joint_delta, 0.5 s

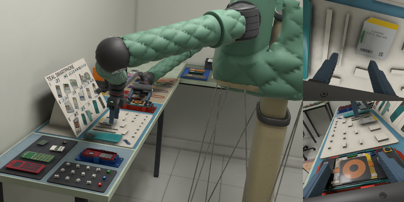R joints 42 60 -83 108 149 -35 73, 569 -157 48, -1 95 -31, 100 1 0, 90. L joints 78 46 -112 118 62 -67 79, 601 168 50, 6 -1 -100, -2 -100 1, 58. Torso joints 830. Base. Camera 93 1714 723, 20 -92 -33, -97 -23 7

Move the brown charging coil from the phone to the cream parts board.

R510499483500479512516500 L485367522489452451618500 T498 B500500500
